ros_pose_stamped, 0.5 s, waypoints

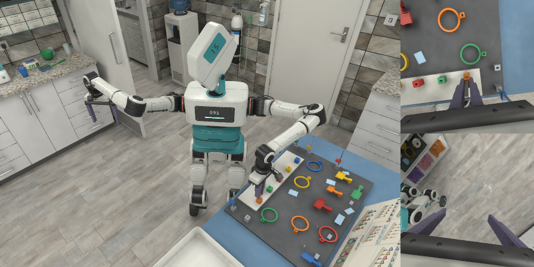R 170 -603 234, 0 0 -100, 0 -100 0, 128. L 460 238 82, 0 1 -100, 81 -59 -1, 13. Base. Camera 1230 126 1079, -75 -14 -64, -15 99 -5
right_pose: {position: {x: 0.1703, y: -0.6029, z: 0.2340}, orientation: {x: 1.000, y: 0.000, z: 0.000, w: 0.000}}
right_gripper: {position: 0.1280}
left_pose: {position: {x: 0.4596, y: 0.2384, z: 0.0822}, orientation: {x: -0.891, y: -0.454, z: -0.001, w: 0.005}}
left_gripper: {position: 0.0128}
base: {forward: 0.0000, left: 0.0000, turn_left: 0.000}

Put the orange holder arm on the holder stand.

right_pose: {position: {x: 0.1701, y: -0.6029, z: 0.2337}, orientation: {x: 1.000, y: 0.000, z: 0.000, w: 0.000}}
left_pose: {position: {x: 0.4595, y: 0.2383, z: 0.0768}, orientation: {x: -0.891, y: -0.454, z: -0.001, w: 0.004}}
left_gripper: {position: 0.0358}
base: {forward: -0.0005, left: 0.0000, turn_left: 0.000}
